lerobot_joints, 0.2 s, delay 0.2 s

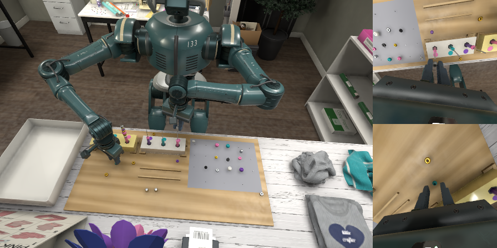R joints 83 50 -100 101 -98 76 82, 454 -235 852, 0 0 -100, -49 -87 0, 28. L joints 92 22 -87 114 -87 92 72, 356 27 983, 0 0 -100, -34 -94 0, 12. Torso joints 392. Base. Camera 886 74 1647, -64 -2 -77, -6 100 3
{"right_j1.pos": 82.6, "right_j2.pos": 50.0, "right_j3.pos": -99.8, "right_j4.pos": 101.3, "right_j5.pos": -97.8, "right_j6.pos": 75.9, "right_j7.pos": 82.2, "right_grip.pos": 25, "left_j1.pos": 91.7, "left_j2.pos": 22.3, "left_j3.pos": -87.0, "left_j4.pos": 113.7, "left_j5.pos": -87.1, "left_j6.pos": 92.5, "left_j7.pos": 71.8, "left_grip.pos": 11, "t1.pos": 391.6, "forward.pos": 0.0, "left.pos": 0.0, "turn_left.pos": 0.0}

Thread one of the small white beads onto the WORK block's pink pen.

{"right_j1.pos": 80.1, "right_j2.pos": 49.0, "right_j3.pos": -100.6, "right_j4.pos": 99.6, "right_j5.pos": -99.7, "right_j6.pos": 73.5, "right_j7.pos": 81.7, "right_grip.pos": 25, "left_j1.pos": 89.7, "left_j2.pos": 22.1, "left_j3.pos": -88.8, "left_j4.pos": 113.3, "left_j5.pos": -89.9, "left_j6.pos": 90.8, "left_j7.pos": 71.4, "left_grip.pos": 8, "t1.pos": 391.6, "forward.pos": 0.1, "left.pos": -0.1, "turn_left.pos": 0.0}
